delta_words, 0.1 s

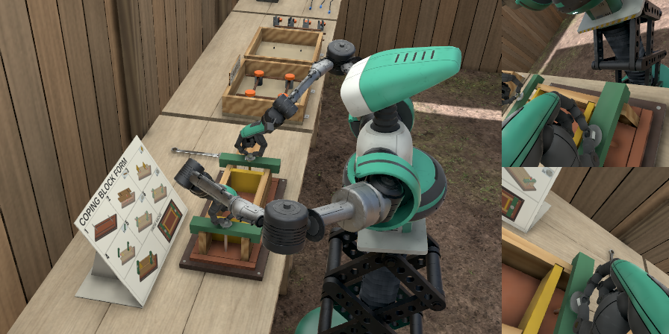R 24 1011 1549, 1 100 -1, -94 1 33, 5, tips 18 33 106, 19 60 108, 7 45 62, -10 42 56, -22 42 51. L -46 1010 1214, -1 100 0, -77 -1 -64, 5, tips 19 -31 107, 19 -58 109, 6 -45 63, -10 -42 56, -22 -41 51. Base. Camera 1148, 1 56 83, 100 -3 0

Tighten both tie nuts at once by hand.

R right 2 near 1 tipaway 1 cw 28 close 5t499504497i501491495m500500500r500500500l501499501 L right 2 up 1 cw 27 close 5t498496497i501510494m500500500r500499499l500500500 B500500500
